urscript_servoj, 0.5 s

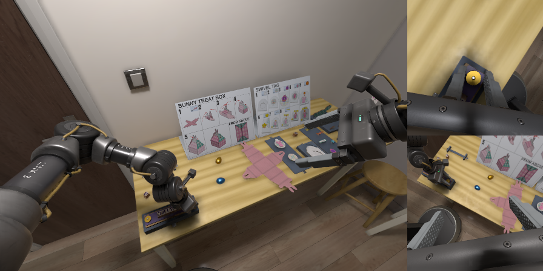R joints -20 127 38 143 -32 9 -68, 408 -215 445, 36 50 -79, 90 -42 15, 110. L joints 73 22 -108 118 -58 -41 -48, 413 76 65, 25 -25 -93, -70 -72 0, 31. Torso joints 824. Base. Camera 132 5 723, 71 5 -70, 7 -100 0
servoj([-0.3573, 2.2248, 0.6564, 2.4966, -0.5513, 0.1626, -1.1849]) # right
rq_move(0) # right
servoj([1.2678, 0.3810, -1.8879, 2.0589, -1.0106, -0.7132, -0.8458]) # left
rq_move(184) # left
set_torso([0.824])
set_base([0.000, 0.000, 0.0000])

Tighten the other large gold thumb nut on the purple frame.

servoj([-0.3575, 2.2239, 0.6562, 2.4967, -0.5511, 0.1629, -1.1856]) # right
servoj([1.3601, 0.1989, -1.9049, 1.8483, -1.2348, -0.3229, -0.7108]) # left
set_base([0.000, 0.000, -0.0001])
